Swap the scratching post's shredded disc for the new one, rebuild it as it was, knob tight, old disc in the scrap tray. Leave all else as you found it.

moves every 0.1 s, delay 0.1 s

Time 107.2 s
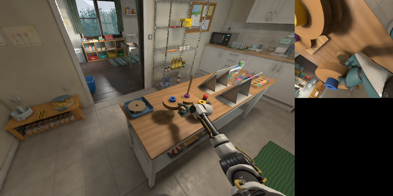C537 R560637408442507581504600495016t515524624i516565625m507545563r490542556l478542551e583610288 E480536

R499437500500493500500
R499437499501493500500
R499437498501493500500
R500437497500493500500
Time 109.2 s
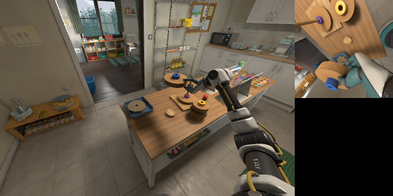C537 R560587407428507569505600496016t515524624i516565625m507545563r490542556l478542551e593589299 E480536

B501477504
B502473504
B502470505
B503466506
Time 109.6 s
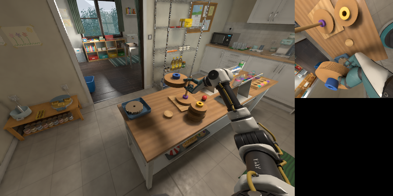C537 R560587407428507569505600496016t515524624i516565625m507545563r490542556l478542551e592589299 E480536

B503462507
B503458507
B503455507
B503453507
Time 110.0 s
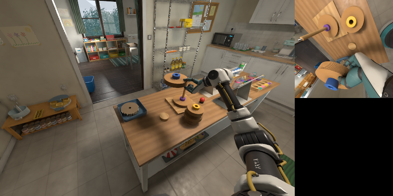C537 R560587407428507569505600496016t515524624i516565625m507545563r490542556l478542551e593589299 E480536

B504450508
B504448509
B504447509
R499498499 B504445509
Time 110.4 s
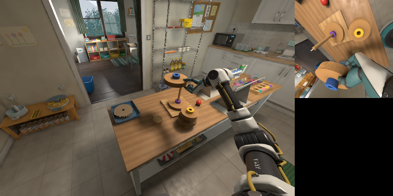C537 R560587407428507569505600496016t515524624i516565625m507545563r490542556l478542551e592589299 E480536

B504445509
B504444509
B504444509
B504443510
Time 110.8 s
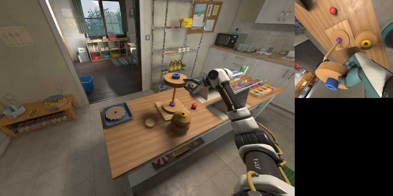C537 R560587407428507569505600496016t515524624i516565625m507545563r490542556l478542551e592589299 E480536

B504443510
B504444509
B504445508
B504448508
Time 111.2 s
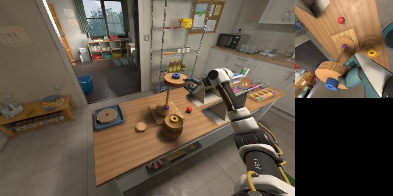C537 R560587407428507569505600496016t515524624i516565625m507545563r490542556l478542551e592589299 E480536

B504449509
B504452509
B503455508
B503457507
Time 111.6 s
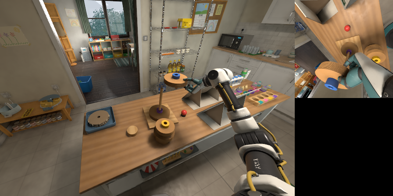C537 R559587407428507569505600496016t515524624i516565625m507545563r490542556l478542551e591589299 E480536

B503460506
B503464505
B502469505
B502472505
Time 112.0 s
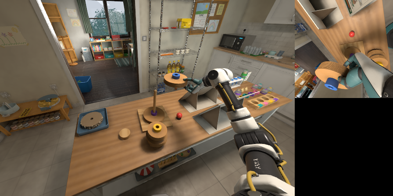C537 R559587407428507569505600496016t515524624i516565625m507545563r490542556l478542551e591589299 E480536

B502476504
B501480503
B501485503
B501490502
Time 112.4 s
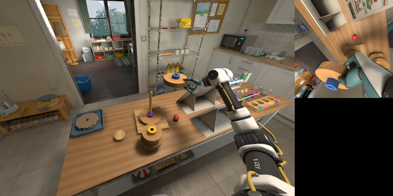C537 R559587407428507569505600496016t515524624i516565625m507545563r490542556l478542551e591589299 E480536

R498497498500500500500 B501494501
hold
hold
hold
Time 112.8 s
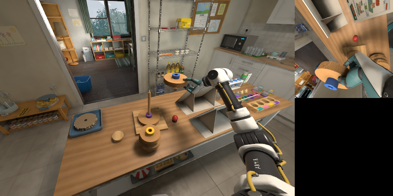C537 R559587407428507569505600495016t515524624i516565625m507545563r490542556l478542551e591589299 E480536

hold
hold
hold
hold
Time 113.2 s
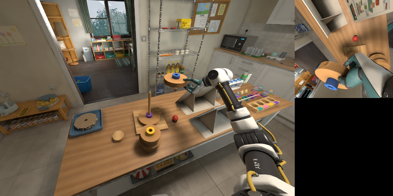C537 R560587407428507569505600495016t515524624i516565625m507545563r490542556l478542551e592589299 E480536

hold
R489498496500497500500
R477500494500493500500
R461501492500489500500
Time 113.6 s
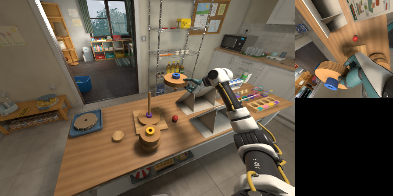C537 R559587407428507569505600495016t515524624i516565625m507545563r490542556l478542551e591589299 E480536

R451501491500486500500
R445500490500484500500
R443499490500483500500
R444499488500483500500
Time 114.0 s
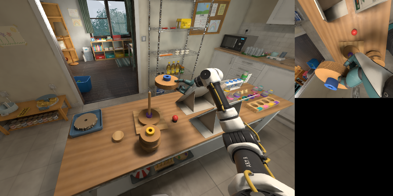C537 R542588403417508556506600496016t515524624i516565625m507545563r490542556l478542551e583594304 E480536

R447500487500485501500
R457506488500488501500
R468511492500492500500
R483509495500495500500
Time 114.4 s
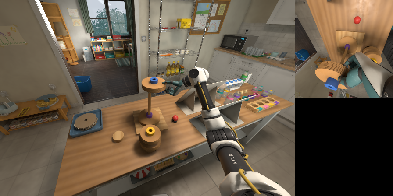C537 R523589399408507538506600497016t515524624i516565625m507545563r490542556l478542551e571599309 E480536

hold
hold
hold
hold
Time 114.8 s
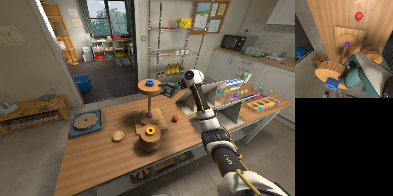C537 R518592398406507534507600497016t515524624i516565625m507545563r490542556l478542551e567600309 E480536

hold
R498505499
R498511499
R499515499
